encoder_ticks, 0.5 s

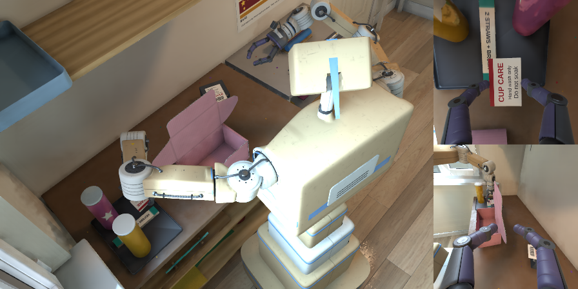R joints 79 38 -45 88 -67 27 152, 469 -88 370, 9 93 -36, 100 -8 4, 28, tips 0 -23 146, 0 22 146. L joints 105 58 -120 87 -76 -3 -49, 392 517 84, 2 20 -98, 98 21 6, 56, tips 0 36 146, 0 -37 147. Torso joints 466. Base. Camera -414 550 1259, 56 -27 -79, -56 -82 -12
2943,2485,1530,3048,1285,2357,3773,28,0,-23,146,0,22,146,3241,2710,685,3039,1183,2010,1486,56,0,36,146,0,-37,147,466,0,0,2048

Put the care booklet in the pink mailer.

2945,2484,1528,3043,1285,2357,3771,28,0,-23,146,0,22,147,3384,2821,698,3443,1156,2049,1819,42,0,34,146,0,-33,147,465,0,0,2048
